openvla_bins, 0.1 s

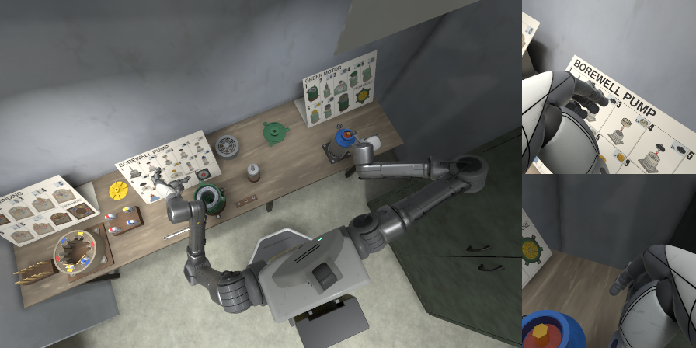R 473 -153 1297, -13 -10 99, 94 -34 9, 51, tips 11 5 134, 16 97 135, 7 47 80, -11 43 71. L -380 -1 1198, 16 -54 82, 98 18 -6, 104, tips 8 15 130, 25 -117 132, 7 -117 133, -12 -118 128. Base. Camera 1436, -1 -28 -96

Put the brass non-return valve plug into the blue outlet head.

129 130 129 128 127 126 159 128 125 128 128 131 128 128 128 128 128 128 128 128 128 128 128 128 128 255 128 128 128 128 128 128 128 128 128 128 128 128 128 128 128
